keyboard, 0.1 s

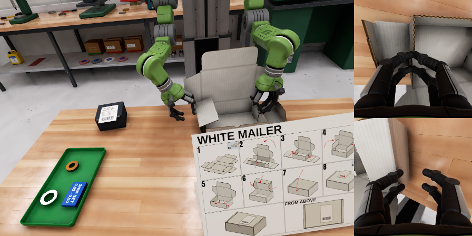R -9 525 669, 46 89 3, -88 46 -6, 39, tips 18 -27 146, 18 28 146, -18 28 147, -18 -27 147. L 285 522 655, -14 99 -4, -99 -14 -6, 0, tips 18 6 145, 18 -4 145, -18 -7 146, -18 3 145. Base. Camera 601, -6 63 77, 99 10 0

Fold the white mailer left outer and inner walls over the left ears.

R> d2
